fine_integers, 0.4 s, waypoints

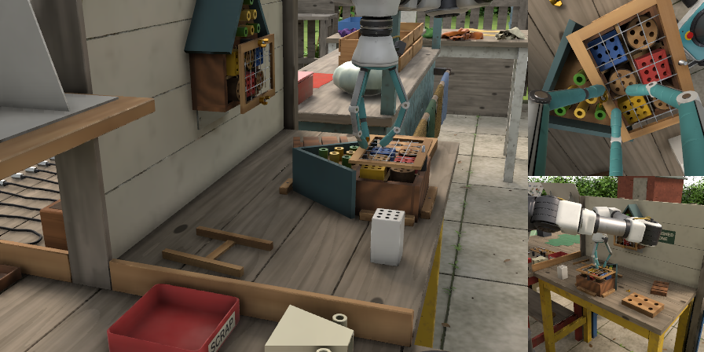R 422 -287 977, 0 0 -100, -16 99 0, 32, tips 0 -23 200, 19 11 199, -19 11 200. Base. Camera 738 821 1310, -9 -94 -34, -99 10 -2
42186,-28665,97662,-2476,31290,-20,3216,0,-2330,19974,1946,1080,19903,-1880,1121,19958,0,0,0

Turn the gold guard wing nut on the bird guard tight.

43529,-27758,97608,9042,30089,61,2943,0,-1843,19875,1950,1091,19897,-1855,1096,19965,-7,22,-1
